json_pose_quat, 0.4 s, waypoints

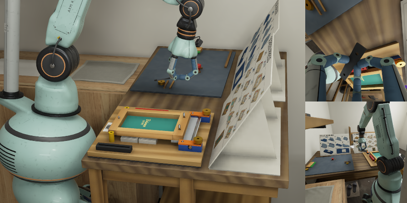R 225 -288 115, -14 14 -98, -40 -91 -7, 14, tips 0 -26 135, 10 6 129, -3 5 130. Base. Camera -911 -1355 766, 63 65 -42, 71 -70 -3
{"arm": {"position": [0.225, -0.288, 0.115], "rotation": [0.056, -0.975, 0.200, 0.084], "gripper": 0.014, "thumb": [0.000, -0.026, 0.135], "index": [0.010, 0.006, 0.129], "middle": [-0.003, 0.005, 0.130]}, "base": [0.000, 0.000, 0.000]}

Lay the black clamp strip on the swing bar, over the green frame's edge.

{"arm": {"position": [0.152, -0.378, 0.114], "rotation": [0.139, -0.979, -0.085, 0.125], "gripper": 0.000, "thumb": [0.000, -0.019, 0.130], "index": [0.010, 0.005, 0.128], "middle": [-0.001, 0.000, 0.127]}}
